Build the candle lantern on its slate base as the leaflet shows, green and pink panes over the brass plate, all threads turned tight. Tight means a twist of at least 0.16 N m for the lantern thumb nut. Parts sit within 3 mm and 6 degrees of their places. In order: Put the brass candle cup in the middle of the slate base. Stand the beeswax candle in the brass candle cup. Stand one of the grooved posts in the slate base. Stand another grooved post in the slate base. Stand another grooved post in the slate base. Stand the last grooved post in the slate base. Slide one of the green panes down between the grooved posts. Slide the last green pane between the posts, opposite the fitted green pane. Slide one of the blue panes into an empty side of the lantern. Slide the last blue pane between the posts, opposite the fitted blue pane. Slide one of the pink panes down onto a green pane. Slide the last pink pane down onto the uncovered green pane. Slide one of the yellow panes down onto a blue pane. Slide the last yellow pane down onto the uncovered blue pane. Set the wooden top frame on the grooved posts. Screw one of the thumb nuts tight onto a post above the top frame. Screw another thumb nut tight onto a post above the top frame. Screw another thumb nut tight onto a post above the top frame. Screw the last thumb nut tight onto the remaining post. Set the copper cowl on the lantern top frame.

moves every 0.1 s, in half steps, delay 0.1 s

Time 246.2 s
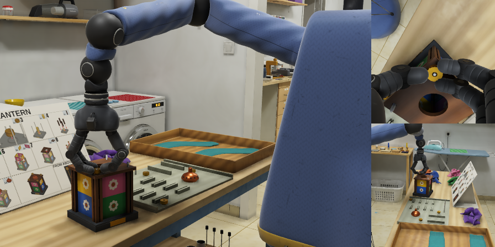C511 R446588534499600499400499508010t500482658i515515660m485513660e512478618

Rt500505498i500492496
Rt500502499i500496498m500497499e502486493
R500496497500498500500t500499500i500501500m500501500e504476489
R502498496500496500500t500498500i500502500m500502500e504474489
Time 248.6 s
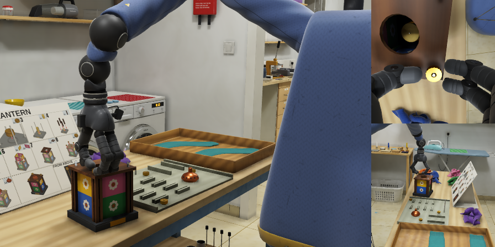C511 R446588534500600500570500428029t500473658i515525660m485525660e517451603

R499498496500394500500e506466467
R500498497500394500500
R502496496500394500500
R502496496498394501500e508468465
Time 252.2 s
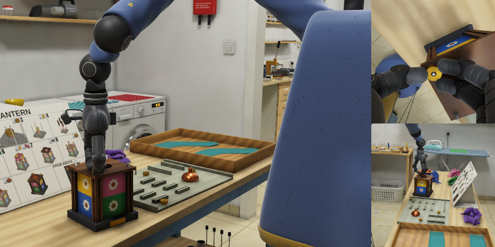C511 R446587534499600500483500599011t500481658i515515660m485514660e521434586

R497500497500604500500e489538540
R499500498500604500500
R499500498500604500500
R499500498500604500500e489538537
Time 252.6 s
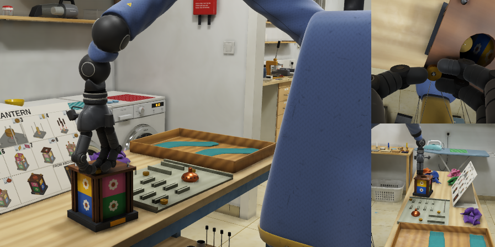C511 R446587534499600500556501583011t500481658i515515660m485514660e519442594

R499500498500604500500
R499500498500604500500
R499498498500604500500e491540533
R500498500500604500500
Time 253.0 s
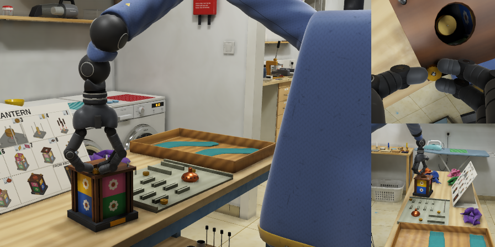C511 R445588534499600500597501523011t500481658i515515660m485514660e517449601

R500498500500604500500e491538528
R500500500500604500500
R500498500500588500500
R500498500500564500500e494524515
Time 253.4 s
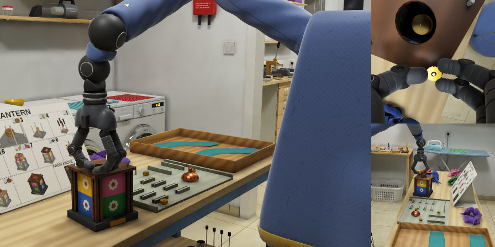C511 R445588534499600500587500450011t500481658i515515660m485514660e516457607

R502500499500548500500
R502500499500542500500
R502500499500542500500
R502500499501542502500e497512505
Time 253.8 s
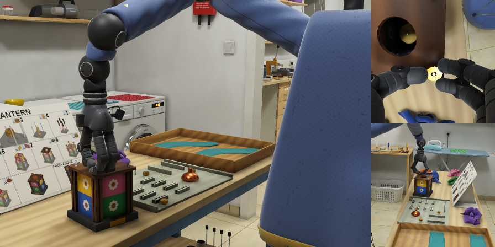C511 R445588534500600499560499420011t500482658i515515660m485515660e515461610

R502500499501542502500e499496496
R502500499502542499500
R502500499502544499500
R500500497500544500500e498514507
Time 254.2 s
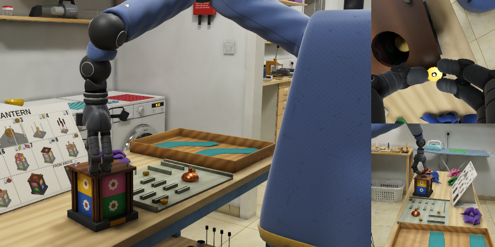C511 R446587534499600499537500407011t500482658i515515660m485516661e515461610

R500500497500534500500t500510495m500487493
R500500497500524500500
R499500498500516500500
R500498497500500500500
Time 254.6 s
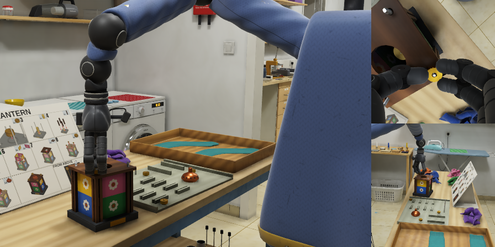C511 R446588534499600499509499400010t500482657i515513660m485517661e515463611

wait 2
Rt500509496m500485492
hold
Rm500486492
R500498497500520500500t500505498i500495496m500488493
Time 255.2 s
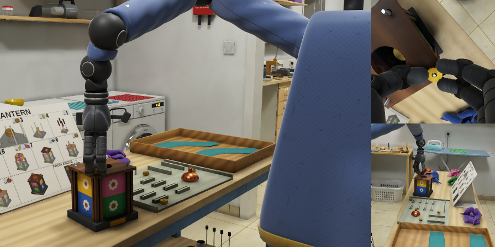C511 R446588534499600499509499400010t500482657i515513660m485517661e515463612

R500498497500548500500
R500498497500546500500t500506498i500495496m500487493
R500498497500524500500t500508497i500494496m500486492
Rt500509497i500493496m500485492
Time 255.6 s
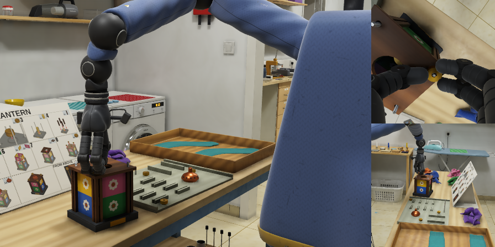C511 R446587534499600499489499401010t500482657i515513659m485517661e514466613

Rt500509496m500485491
Ri500494496m500486492
Rt500504499i500497499m500493497
Rt500499500i500501500m500501500
Rt500498500i500502500m500502500
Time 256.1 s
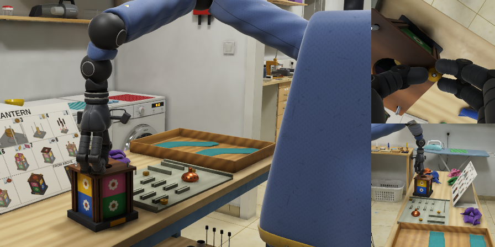C511 R446587534499600499484499401010t500482657i515512659m485517661e514466613

Rt500496500i500503500m500503500
Rt500495500i500505500m500504500
Rt500495500i500510500m500506499
Rt500497501i500511501m500504499
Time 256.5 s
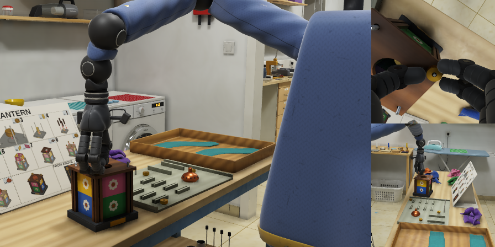C511 R446587534499600499483499401019t500477657i515516659m485521661e514466613

Ri500506501m500502499
hold
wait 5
R500484497
R500466497e508478494
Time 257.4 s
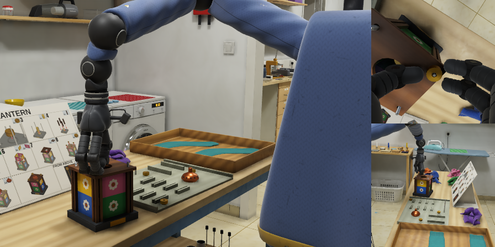C511 R446587534499600499483499401026t500475658i515524660m485524660e514466613

R500440497
R500418497
R506424521502496499500
R511448552502492499500
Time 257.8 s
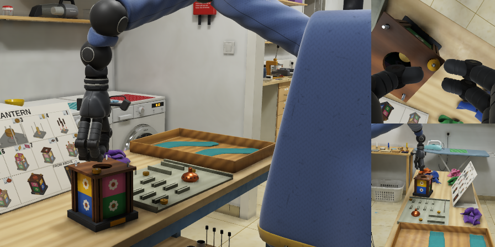C511 R446577534498600499483499401026t500475658i515524660m485524660e518459613

R517484581502488499500e548488546
R518512596499486498500e548502556
R521530599499486498500
R519536597500486500500
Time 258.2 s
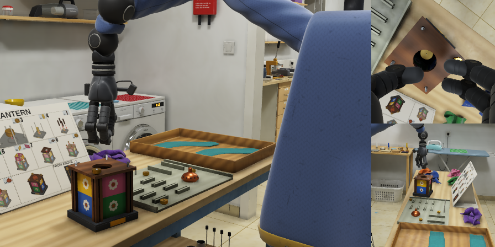C511 R449572550499600499491499400026t500475658i515524660m485524660e528456621

R521538596502486499500
R520538595503486500500e540520550
R520538595503486500500e540518547
R521538596502486499500e543520547
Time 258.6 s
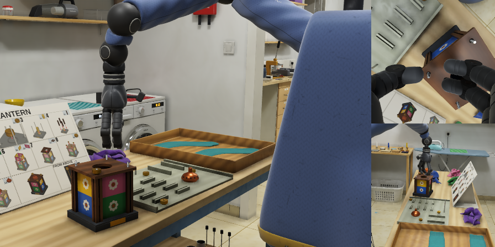C511 R452579568500600499500499400026t500475658i515524660m485524660e537460633

R519538597502486499500e543524547
R521538596500486500500e542526546
R521538596501486502500e544524544
R520538595503486500500e540524540
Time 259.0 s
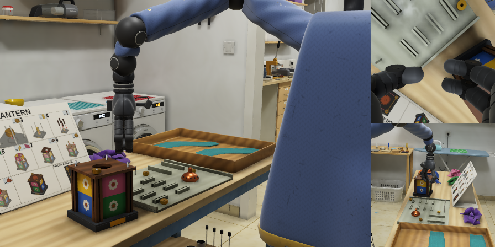C511 R457588591500600499512499401026t500475658i515524660m485524660e546464643

R519538597503486500500e537526537
R518536596502486499500e536524535
R521538596500486500500e536524532
R521538596501486502500
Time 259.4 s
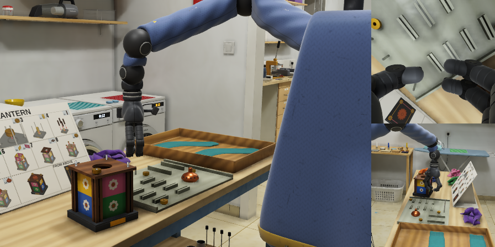C511 R461597612500600499522499402026t500475658i515524660m485524660e555469651

R520540595503486500500
R519540593503486500500
R518544586503486500500e529560539
R517548579501488502500
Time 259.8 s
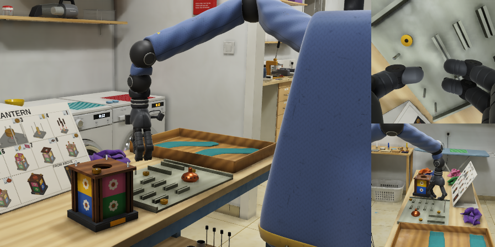C511 R465606633500600499532499405026t500475658i515524660m485524660e562474657

R514548556500490500500
R505538532501492502500
R502522512503496500500
hold
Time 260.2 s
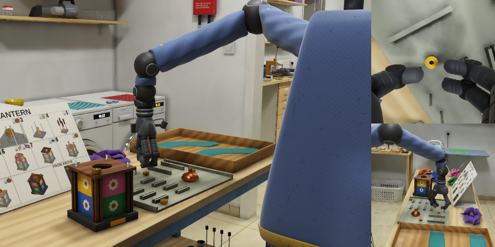C511 R468616646500600499539499408026t500475658i515524660m485524660e566483662

hold
hold
R502504499
R503510497e503530510
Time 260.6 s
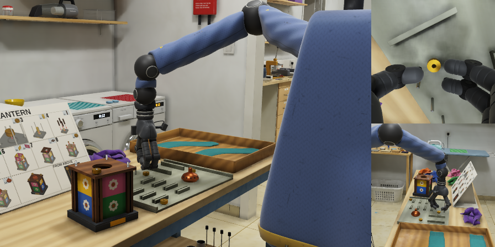C511 R468617646500600500540500408026t500475658i515524660m485524660e566484663

R503518497e505548516
R502522499
R500524497
R499520496
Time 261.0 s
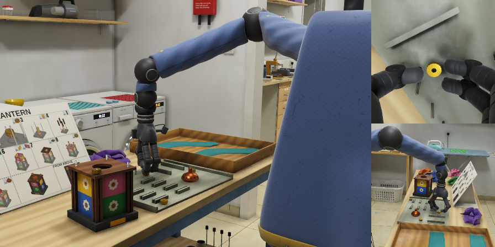C511 R468621647500600500540500408026t500475658i515524660m485524660e566490665

hold
R500502497
hold
hold
Rt500506500i500495500m500495500
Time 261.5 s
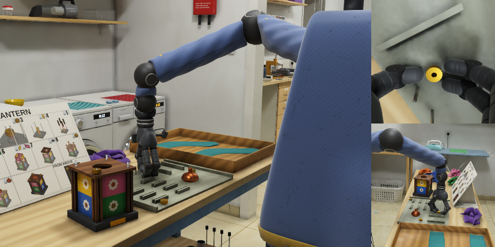C511 R468624646500600500540500408026t500475658i515524660m485524660e565492665

hold
Rt500505500i500495500m500495500
Rt500503500i500495500m500495500
Ri500495500m500495500
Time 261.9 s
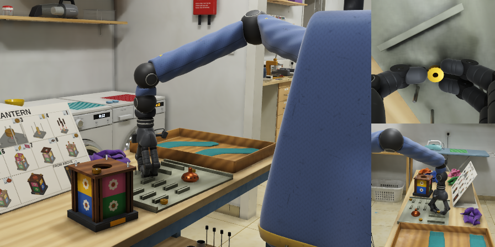C511 R468624646500600500540500408016t500480658i515519660m485519660e565492665

Rt500497500i500501500m500495500
Rt500499499i500499499m500499499
Rt500502498i500498498m500499498
Rt500505498i500496499
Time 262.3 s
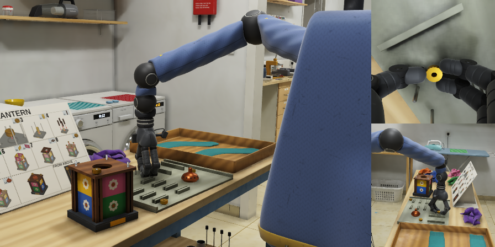C511 R468624646500600500540500408015t500479659i515518660m485515660e565492665

Rt500503499i500498500m500500499
R500486497
R500466497i500498499m500498500
R497444487500484500500t500502499i500497498
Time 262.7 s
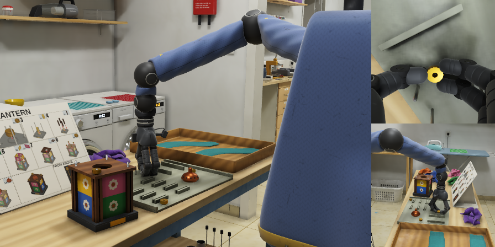C511 R468623646500600500540500408013t500481658i515517660m485516659e566492665

R489428468500454500500t500503499i500496498
R478426444500428500500m500497499e472440469
R467432421500414500500t500504499
R462442408502408499500t500504498i500496498
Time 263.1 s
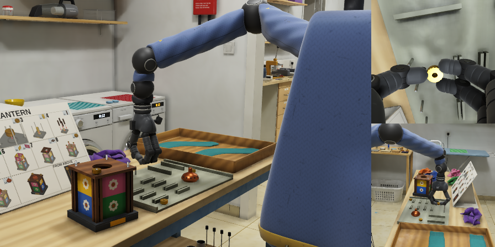C511 R465609639500600500570500429012t500481658i515516660m485515660e565482662

R462448405502406499500t500505498m500497499e444448450
R461452403499406498500i500495498m500496498e444448447
R461452403499406498500e448450445
R461452403500406500500e448452442
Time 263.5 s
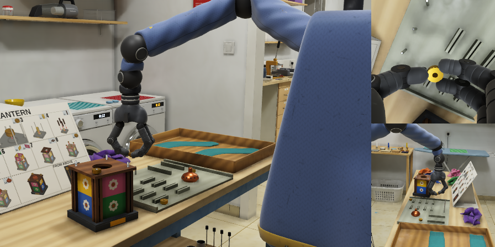C511 R457599619500600501599500489011t500482658i515516660m485515660e554470651

R462452402500406500500e450452438
R459452402499406498500e450452435
R459454402499406498500e452452431
R459454402497406500500e456454430
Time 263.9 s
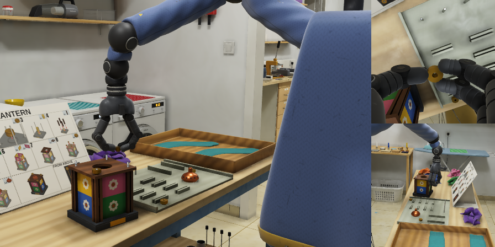C511 R449591602500600501588500547011t500482658i515516660m485515660e543459637

R461452403498406501500e459454427
R461452403498406501500e461454423
R461452403500406500500
R461454403500406500500
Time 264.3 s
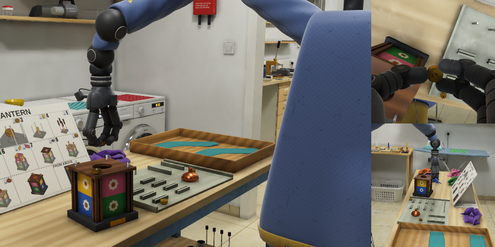C511 R440580579499600501531500595011t500482658i515516660m485515660e534447621

R460458399497406500500
R461466403497408500500
R463480409500414500500
R471502429500432500500
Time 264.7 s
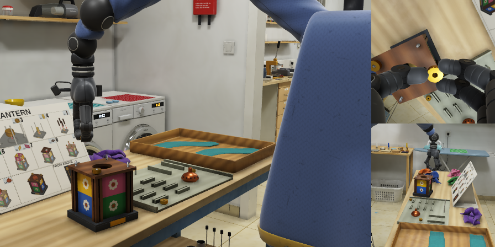C511 R432573559499600500465500594011t500482658i515516660m485515660e527439602

R486524460498460501500
R497528487498482501500
R502514499
Rt500503499i500496498m500498499
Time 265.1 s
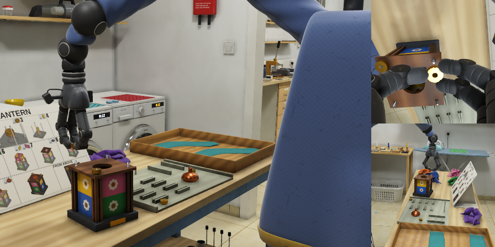C511 R428577552499600500441500581011t500482658i515516660m485515660e522439593

hold
R500498497
R500500497
R501504494501500504500
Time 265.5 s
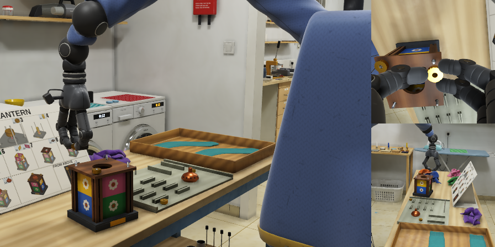C511 R429577552499600500441500581012t500482658i515516660m485515660e522439594

R501506494
R502506496
R500508497
R500510497
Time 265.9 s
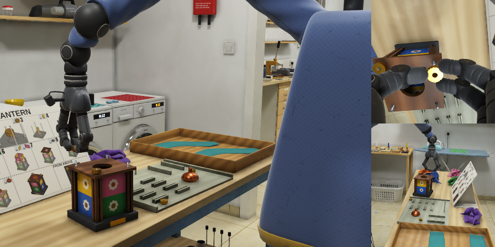C511 R429579552497600500441498581012t500482658i515516660m485515660e522439594

R500510497
R502508496
R502508496
R500508497e492506496
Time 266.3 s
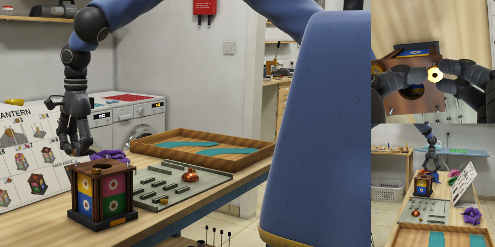C511 R429581551497600500441498581012t500482658i515516660m485515660e521441595

R500508497
R500508497
R500510497
R500510497
